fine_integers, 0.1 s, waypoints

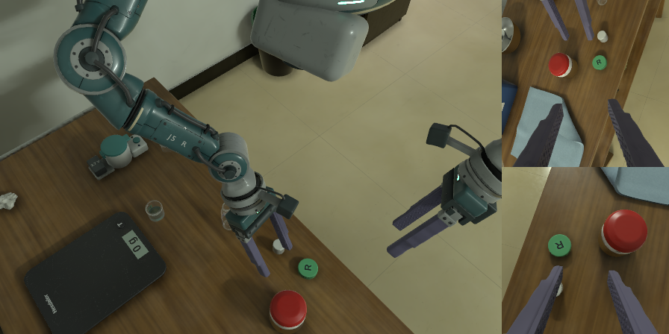R 307 -42 72, 26 34 -90, 82 -57 3, 54. L 307 141 191, 18 -51 -84, -88 30 -37, 54. Camera 606 -47 791, -56 -6 -83, -9 100 -2
30670,-4225,7163,-25637,-13574,-5939,5385,30748,14103,19059,15750,-24266,8308,5391

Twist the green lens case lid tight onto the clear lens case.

31234,-7411,7837,-27392,-11699,-5062,5385,30827,14096,19084,15692,-24178,8405,5391
